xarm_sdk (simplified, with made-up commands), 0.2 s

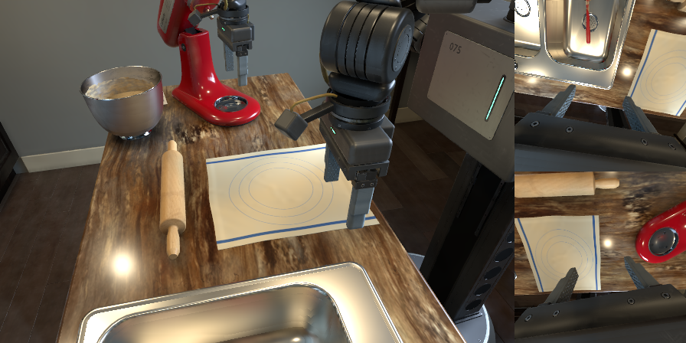R 598 -240 244, 3 -1 -100, 11 -99 1, 85. L 561 258 261, 0 0 -100, -12 -99 0, 86. Base. Camera 764 584 596, -19 -76 -62, -96 27 -3
right.set_servo_cartesian([598.2, -239.7, 244.2, 179.2, -1.4, 6.3])
right.set_gripper_position(653)
left.set_servo_cartesian([561.2, 258.4, 261.3, -179.8, 0.0, -7.0])
left.set_gripper_position(665)
base.move(0.0, 0.0, 0.0)

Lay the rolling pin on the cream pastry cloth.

right.set_servo_cartesian([613.6, -228.5, 231.0, 177.6, -3.8, 14.4])
right.set_gripper_position(510)
left.set_servo_cartesian([543.2, 243.1, 247.1, -179.9, 0.0, -16.0])
left.set_gripper_position(356)
base.move(0.3, 0.0, 0.0)
